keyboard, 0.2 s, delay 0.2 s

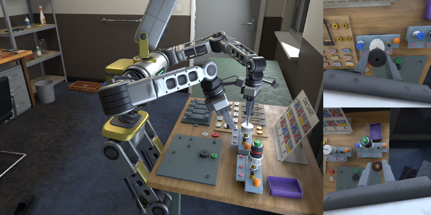R 227 423 760, 47 88 -3, -5 0 -100, 25. L 379 505 1019, 0 100 0, -53 0 -85, 41. Base. Camera 703, -1 43 90, 100 2 0

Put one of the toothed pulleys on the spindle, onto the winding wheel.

R> x12 L> a1 f4 s1 x9
